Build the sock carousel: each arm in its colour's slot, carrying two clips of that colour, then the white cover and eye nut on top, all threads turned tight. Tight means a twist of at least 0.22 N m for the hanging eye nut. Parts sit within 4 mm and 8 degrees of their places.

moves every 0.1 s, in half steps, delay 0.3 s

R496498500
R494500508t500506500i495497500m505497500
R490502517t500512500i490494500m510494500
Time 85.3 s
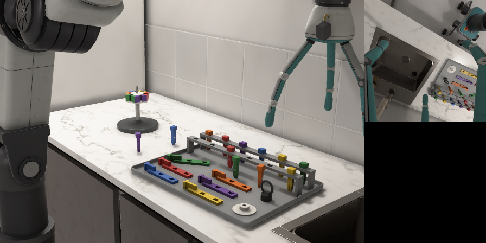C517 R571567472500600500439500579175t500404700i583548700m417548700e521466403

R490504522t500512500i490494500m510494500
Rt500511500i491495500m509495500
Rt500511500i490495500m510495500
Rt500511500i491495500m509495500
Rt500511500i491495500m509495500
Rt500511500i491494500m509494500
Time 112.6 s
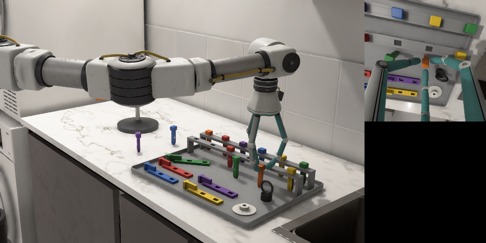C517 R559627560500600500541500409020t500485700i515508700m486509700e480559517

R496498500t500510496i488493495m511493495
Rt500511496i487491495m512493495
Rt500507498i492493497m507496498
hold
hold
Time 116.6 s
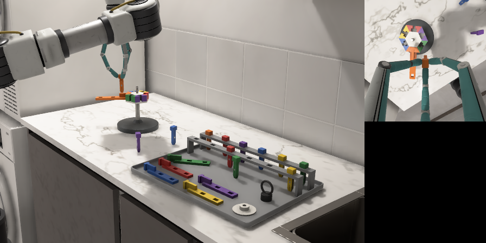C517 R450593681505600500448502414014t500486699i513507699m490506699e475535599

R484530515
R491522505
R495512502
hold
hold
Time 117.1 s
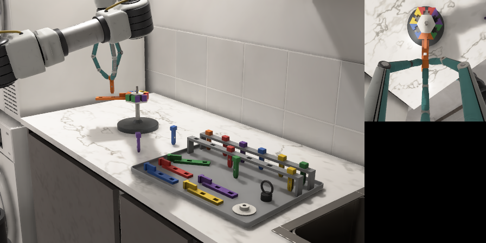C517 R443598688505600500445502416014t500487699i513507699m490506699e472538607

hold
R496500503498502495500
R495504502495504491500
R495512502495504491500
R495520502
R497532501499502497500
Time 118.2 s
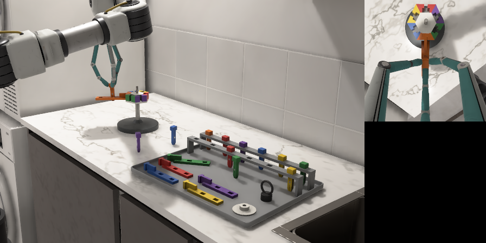C517 R443606689509600498443503418014t500487699i513507699m490506699e471540609

R497514501t500502500i497498499m501499500
Rt500499500i501500500m499500500
Rt500499500i501500500m499501500
Rt500498500i502501500m498501500
Rt500498500i502501500m498501500
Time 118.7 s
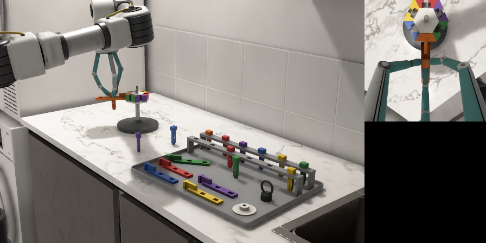C517 R444613689509600498443503418016t500486699i513508699m489507699e472544609

Rt500497500i503501500m497502500
Rt500497500m496502500
Ri502501500
Rt500498500m497501500
hold
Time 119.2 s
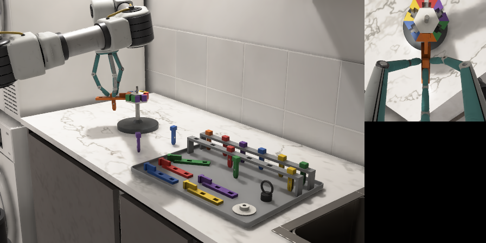C517 R444613689509600498443503418024t500482699i517510700m485509699e472544609

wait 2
R499478497t500498501i502501500m498501501
R505460494
R521448484500496500500t500498500i501501500
R540448468500490500500
R564454451499476502500
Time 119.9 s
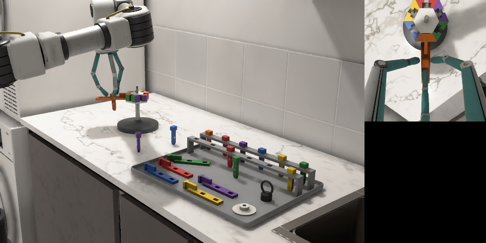C517 R444610688509600498443503418031t500478700i519511700m481511700e472542608

R582458435498464504500
R592472429496456505500
R594486425496452503500
R594502425496450503500
R596512426498450504500
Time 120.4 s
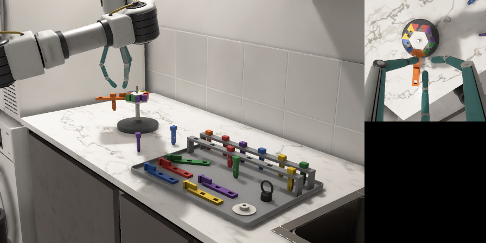C517 R457601679507600499458502409032t500477699i519511700m481511700e478540596

R596518426498450504500
R596520426498450504500
R594522425496450503500
R594520425496450503500e514516416
R594520425498450504500
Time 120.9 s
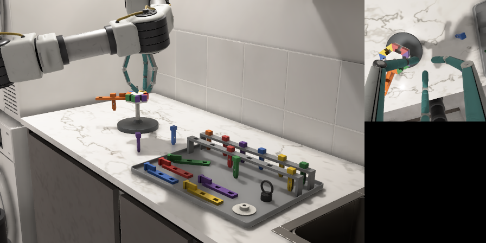C517 R477604664505600499492500400032t500477699i519511700m481511700e485544577

R596520426499450502500
R596522426499450502500
R596522426499450502500
R596520426499450502500
R596520426501450503500
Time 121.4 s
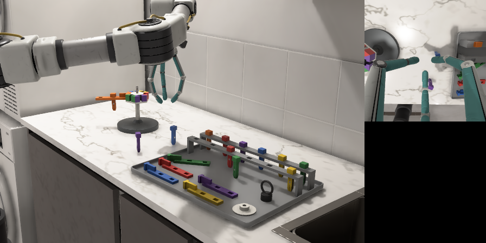C517 R497609649503600500527499404032t500477699i519511700m481511700e487547562

R594522425501450503500
R593522427501452503500
R580526436499460502500
R565532449500470500500
R541538466
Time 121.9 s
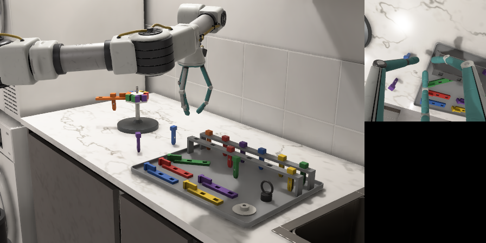C517 R518613634500600500558500419032t500477699i519511700m481511700e488551551

R523538480
R508526493
R501514498498498499500
hold
hold
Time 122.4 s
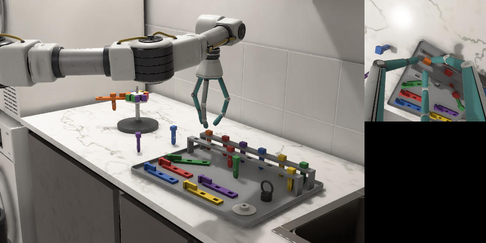C517 R527621627500600500569500427032t500477699i519511700m481511700e488554547

R496496500
hold
R496498500
R496502500
R497510501
R497520501500502500500
R497524501t500506500i495497500m505497500
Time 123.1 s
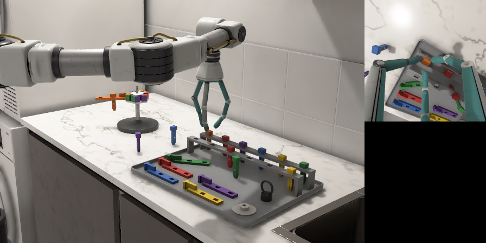C517 R527622627500600500569500428032t500477699i519511700m481511700e488555547

R496518500t500511500i491494500
Rt500506500i495497500m505497500
Rt500505500i495497500m505497500
Rt500502499i496498498m505497498
R497498501t500506497i491495496m510495496
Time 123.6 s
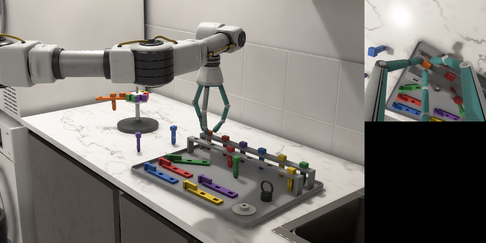C517 R527626627500600500568500427018t500486700i513507700m485508700e488556547

Rt500510496i486493494m514492494
Rt500509497m514493495
hold
hold
R496476500
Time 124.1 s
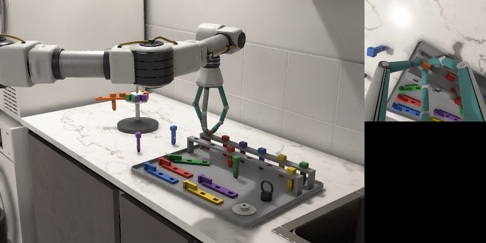C517 R527626627500600500569500427013t500489698i512506699m487506699e488556547

R496452500t500507498
R495414502
R491390505e497450507
R475384515500496500500e497450512
R455394529500492500500
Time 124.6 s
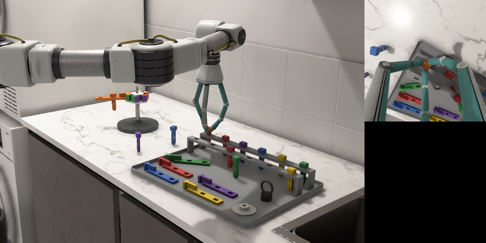C517 R527620627500600500568500427013t500489698i512506699m488506699e488554547

R426424547498486499500
R408448562499480497500
R392470572499476497500
R383480577499474497500
R379484579498474499500
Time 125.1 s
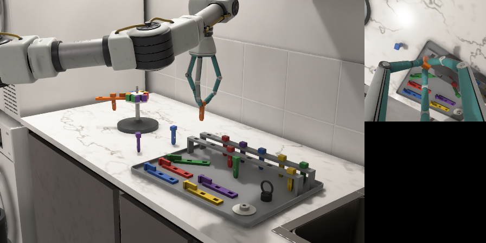C517 R518601633500600500573500432013t500489698i512506699m488506699e487546551

R379486579500474500500
R378486579500474500500
R378486579501474498500e494486564
R378486579499474497500e490482571
R379486579499474497500i486495495m514494495
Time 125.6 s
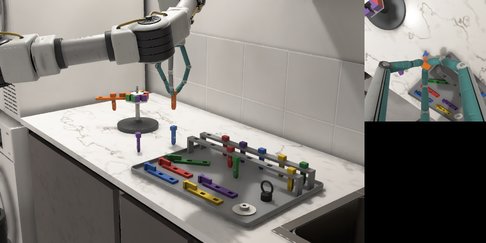C517 R494598649502600500584498446013t500489698i512506699m488506699e487544563

R379488579498474499500
R379488579498474499500
R378488579500474500500
R379486579501474498500
R380486578501474498500
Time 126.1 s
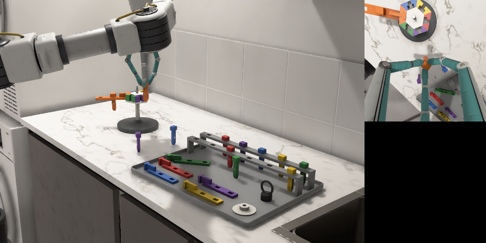C517 R470596665504600499593496463013t500489698i512506699m488507699e484540580

R380488578501474498500
R381492576498474499500
R387496572498476499500
R406508561498482499500
R429518546
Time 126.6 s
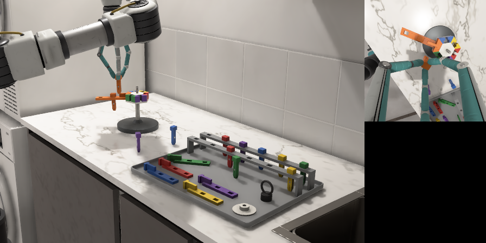C517 R446594680505600500598495480013t500489698i512506699m488507699e475537600

R455528529
R475530515502498501500
R488522506
R493512501m515495495
hold
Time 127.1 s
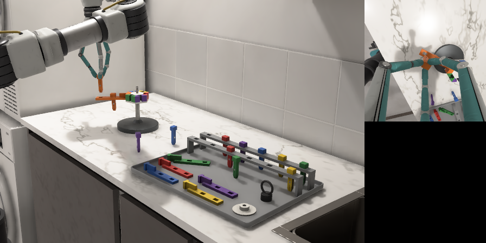C517 R432598689506600499599494488013t500489698i512506699m488507699e468538612

hold
hold
R495502502496500494500
R494504504494500490500
R491512505494500490500
R494518504
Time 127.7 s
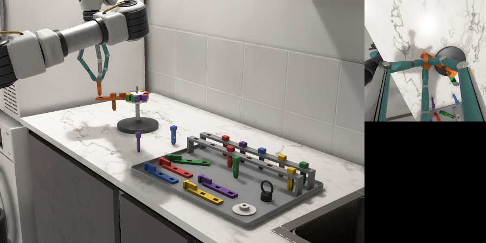C517 R432600690505600500599495489013t500489698i512506699m488507699e468539612

R498534499497500496500
R501546498
R501554498
R498554499
R498542499
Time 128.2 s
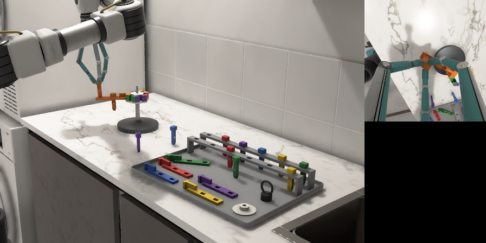C517 R431604690510599496599490489013t500489698i512506699m488507699e467540615

R498528499t500505498i489496496m511495496
R497514501t500502500i496499499m504498499
Rt500499500i501500500m499500500
Rt500499500i501501500m499501500
Rt500498500i501501500m499501500
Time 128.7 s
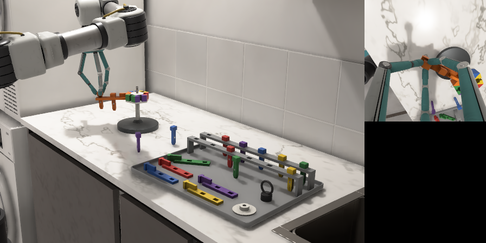C517 R432613690510599496599489489013t500489698i512506699m488507699e468545615

Rt500497500i502501500m499501500
Rt500495500i503502500m497502500
Rt500495501i503502500
Rt500496501
Rt500497501i501501500
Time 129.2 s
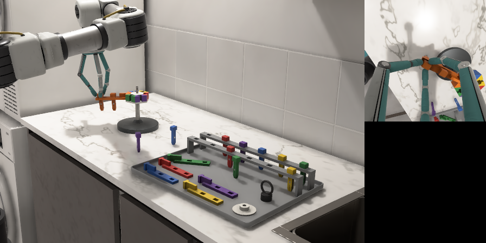C517 R432613690510599496599489489019t500486698i515508699m485508700e468545615

hold
hold
R499480497t500501500
R503462493
R510452485500502500500
R519460474500504500500e518478467
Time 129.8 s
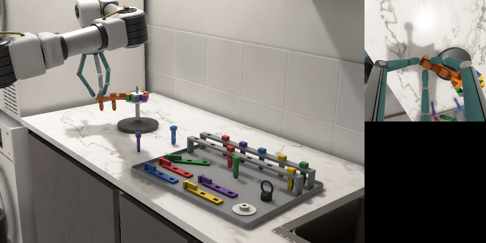C517 R432613690510599496599489489027t500480700i517510699m483510700e468545615

R540476450502512501500e534484443
R557494428502522501500
R575508405504532502500
R583520393504538502500
R589524390505542503500
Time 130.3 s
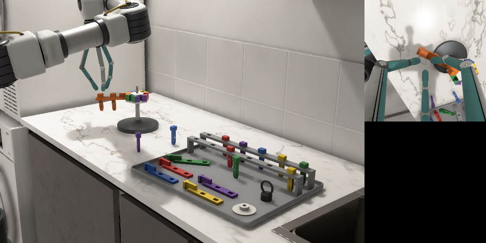C517 R438606683510599497598490484027t500481700i517510699m483510700e472540607

R589526390504544502500
R589524390504546502500
R589524390504546502500
R589524390504544502500
R589526390503544504500
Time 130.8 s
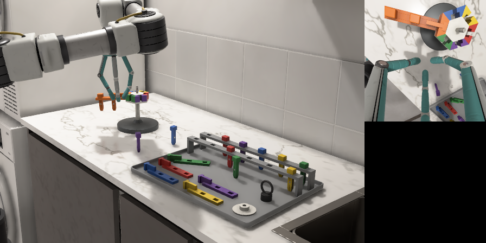C517 R456611661507600498590493456027t500481700i517510699m483510700e484545581

R587526389503544504500
R587526389503544504500e497522368
R589524390501544503500e490516369
R589524390501544503500
R589524390501544503500
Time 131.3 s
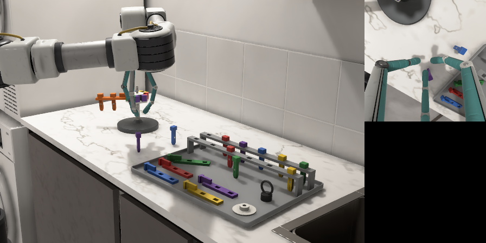C517 R475617639504600499571497430027t500481700i517510699m483510700e488550552

R589526390501544503500
R588524391501544503500
R584526394501542503500
R569534411502534501500
R553544432500524500500
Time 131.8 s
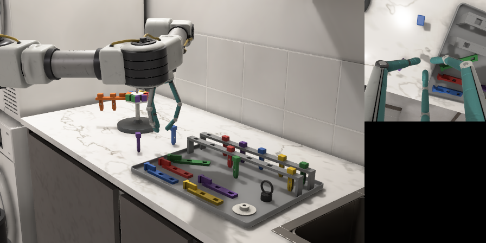C517 R494622616501600500546499411027t500481700i517510699m483510700e484554529

R531546459500514500500
R515544478
R504528491
R499514497
hold
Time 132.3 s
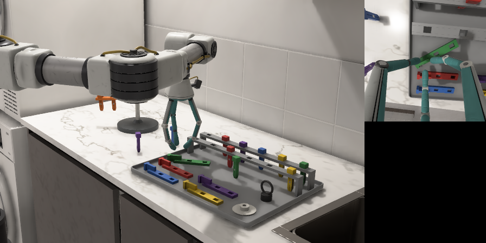C517 R505631603500600500531500405027t500481700i517510699m483510700e480558518

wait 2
R496506503
R495514502
R495520502e499500497
R497518501t500503500i498499500m503498500
R497512501t500505500i496498500m505497500
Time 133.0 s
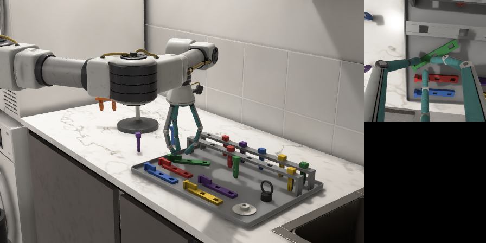C517 R505634603500600500530500405027t500481700i517510699m483510700e480559518

R497506501t500505500i496498500
Rt500505500i496498500m505497500
Rt500505500i496498500m505497500
Rt500505500i496498500m505497500
Rt500505500i496498500m505497500
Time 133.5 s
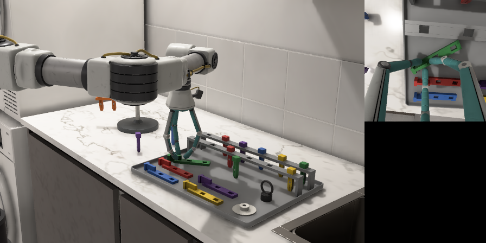C517 R505637603500600500530500405017t500486700i514508699m487507700e480559518

Rt500500499i496498500m501499500
Rt500502499i498499499m503498498
Rt500507497i494496497m508495496
Rt500511497i491494496m513493495
hold
Rt500508497m511492495
